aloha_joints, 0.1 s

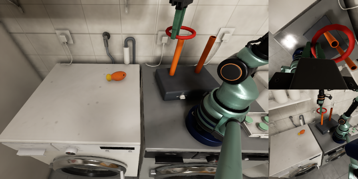R joints 8 -20 115 85 -15, 273 -39 310, 0 0 -100, 12 -99 0, 14. Camera 38 405 507, 50 -47 -73, -69 -72 0
[0.144, -0.353, 2.012, 1.486, -0.260, 0.18]

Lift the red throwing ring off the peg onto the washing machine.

[0.026, -0.342, 1.995, 1.493, -0.217, 0.00]
